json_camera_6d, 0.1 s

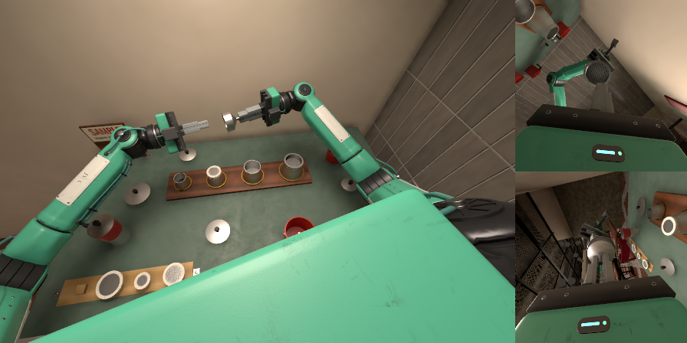R -48 -172 622, -93 35 -14, 8 56 83, 7. L -159 -141 591, 93 -30 21, -21 -91 -34, 0. Base. Camera 717, 0 -57 -82
{"right": {"position": [-0.048, -0.172, 0.622], "rotation": [-0.367, -0.753, 0.546, 0.083, 0.558, 0.826], "gripper": 0.007}, "left": {"position": [-0.159, -0.141, 0.591], "rotation": [-0.298, -0.276, 0.914, -0.212, -0.914, -0.345], "gripper": 0.000}, "base": [0.000, 0.000, 0.000]}

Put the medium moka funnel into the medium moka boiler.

{"right": {"position": [-0.058, -0.172, 0.611], "rotation": [-0.369, -0.750, 0.549, 0.004, 0.589, 0.808], "gripper": 0.000}, "left": {"position": [-0.159, -0.141, 0.591], "rotation": [-0.292, -0.276, 0.916, -0.221, -0.912, -0.345], "gripper": 0.000}, "base": [0.000, 0.000, 0.000]}
